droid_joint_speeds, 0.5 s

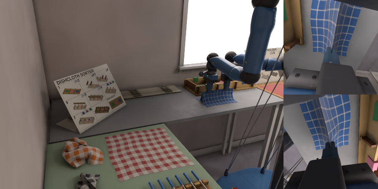R joints -42 12 85 0 -97 -45, 397 75 82, -1 0 -100, 100 -4 -1, 2. L joints 0 -5 105 0 -100 -92, 401 214 81, -1 0 -100, -100 4 1, 2. Torso joints 787. Base. Camera -765 1124 629, 87 -32 -38, -34 -94 0

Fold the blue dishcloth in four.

[0.14, 0.15, -0.03, -0.01, -0.12, -0.19, 1.00, -0.05, 0.22, -0.06, 0.00, -0.17, 0.08, 1.00, 0.000, 0.000, 0.000, 0.000]
